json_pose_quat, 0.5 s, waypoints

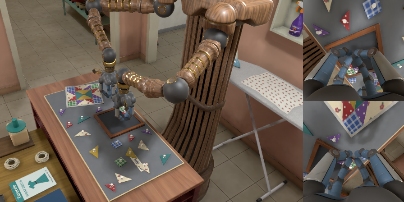R 500 -153 971, 0 0 -100, -99 13 0, 17, tips 0 -18 179, 18 0 179, 0 18 179, -18 0 179. L 519 68 965, 0 0 -100, 90 43 0, 17, tips 0 18 179, 19 0 179, 0 -18 179, -18 0 178. Base. Camera 1103 1229 2078, -44 -66 -61, -86 51 6
{"right": {"position": [0.500, -0.153, 0.971], "rotation": [0.002, 0.659, -0.752, -0.001], "gripper": 0.017, "thumb": [0.000, -0.018, 0.179], "index": [0.018, 0.000, 0.179], "middle": [0.000, 0.018, 0.179], "ring": [-0.018, 0.000, 0.179]}, "left": {"position": [0.519, 0.068, 0.965], "rotation": [0.001, -0.533, -0.846, -0.001], "gripper": 0.017, "thumb": [0.000, 0.018, 0.179], "index": [0.019, 0.000, 0.179], "middle": [0.000, -0.018, 0.179], "ring": [-0.018, 0.000, 0.178]}, "base": [0.000, 0.000, 0.000]}

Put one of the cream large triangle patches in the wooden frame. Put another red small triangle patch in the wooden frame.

{"right": {"position": [0.504, 0.020, 0.972], "rotation": [0.001, 0.711, -0.703, -0.003], "index": [0.019, 0.000, 0.178], "middle": [0.000, 0.019, 0.179]}, "left": {"position": [0.613, 0.231, 0.968], "rotation": [0.003, -0.435, -0.901, -0.004], "gripper": 0.016, "thumb": [0.000, 0.018, 0.178], "ring": [-0.019, 0.000, 0.178]}}
